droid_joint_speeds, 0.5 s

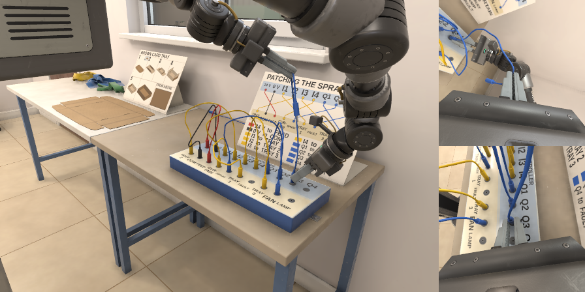R joints 71 30 -118 51 -33 45 27, 571 -252 813, -11 63 -77, 98 17 0, 11. L joints 86 -6 -99 98 -33 -50 25, 510 -232 1092, 57 -65 -50, 25 -44 86, 2. Torso joints 829. Base. Camera -83 -601 1208, 65 64 -40, 70 -71 1

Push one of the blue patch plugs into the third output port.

[-0.03, -0.03, -0.01, -0.07, 0.02, 0.03, -0.01, 1.00, 0.00, 0.00, 0.00, -0.01, 0.00, 0.00, 0.00, 1.00, 0.000, 0.000, 0.000, 0.000]
